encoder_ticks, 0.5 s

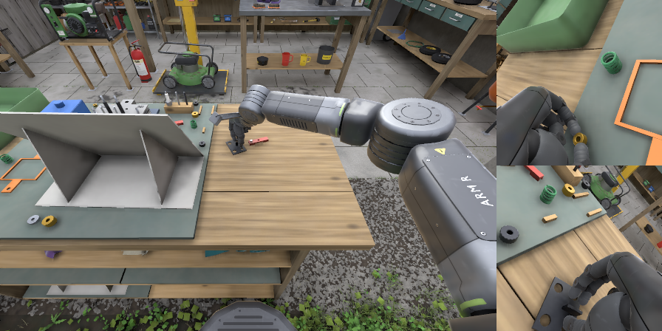R joints 93 9 -102 65 69 -50 45, 630 36 24, 0 0 -100, 93 38 0, 20, tips 15 30 124, 24 64 125, 7 64 125, -10 40 66, -21 39 59. L joints 93 81 -106 55 79 -44 34, 431 767 12, 0 0 -100, -64 -77 0, 3, tips 18 -33 106, 18 -58 108, 6 -44 65, -9 -40 58, -21 -40 52. Torso joints 273. Base. Head 0 45. Camera 102 4 491, 66 0 -75, 0 -100 0
3108,2148,886,2786,2836,1482,2563,20,15,30,124,24,64,125,7,64,125,-10,40,66,-21,39,59,3110,2970,841,2678,2946,1546,2436,3,18,-33,106,18,-58,108,6,-44,65,-9,-40,58,-21,-40,52,273,0,0,2048,2048,2561

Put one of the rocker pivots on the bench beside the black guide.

3185,2226,904,2906,2869,1421,2581,20,15,29,125,24,64,125,7,64,125,-10,40,65,-22,39,59,3203,3075,915,2833,2876,1414,2391,0,19,-40,103,20,-52,105,6,-45,63,-10,-41,57,-21,-42,51,273,0,0,2048,2049,2561
